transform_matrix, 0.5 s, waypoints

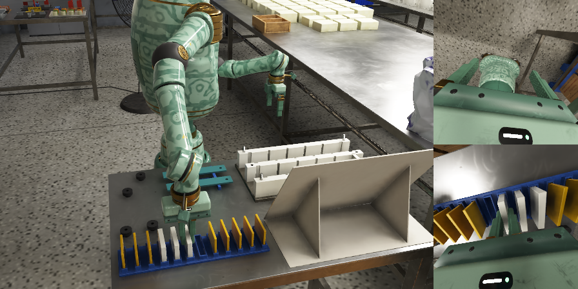R -112 -742 849, 0 0 -100, -100 1 0, 11. L 411 13 836, 0 0 -100, 0 -100 0, 110. Base. Camera -242 -1538 1545, 22 85 -47, 97 -25 1
right matrix: -0.005 -1.000 0.004 -0.112 -1.000 0.005 -0.004 -0.742 0.004 -0.004 -1.000 0.849; gripper: 0.011
left matrix: 1.000 0.001 -0.001 0.411 0.001 -1.000 0.001 0.013 -0.001 -0.001 -1.000 0.836; gripper: 0.110
base: 0.000 0.000 0.000

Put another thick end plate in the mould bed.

right matrix: -0.005 -1.000 0.004 -0.107 -1.000 0.005 -0.004 -0.738 0.004 -0.004 -1.000 0.918; gripper: 0.000
left matrix: 1.000 0.001 -0.001 0.412 0.001 -1.000 0.000 0.013 -0.001 0.000 -1.000 0.836
